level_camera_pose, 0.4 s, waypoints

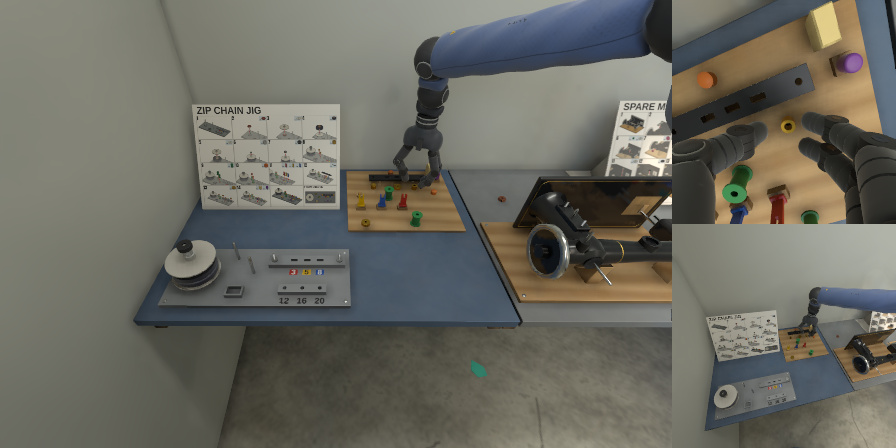R 249 545 801, -1 100 0, 90 1 -43, 33, tips 0 -29 176, 15 27 178, -15 27 178. Base. Head -5 43. Camera 595, 0 68 73, 100 0 0
R562636450499600500590501457033t500500500i500500500m500500500 B500500500 E500500

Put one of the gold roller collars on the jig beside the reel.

R562640450499600500590501457023t500507499i500495499m500495499 E500501
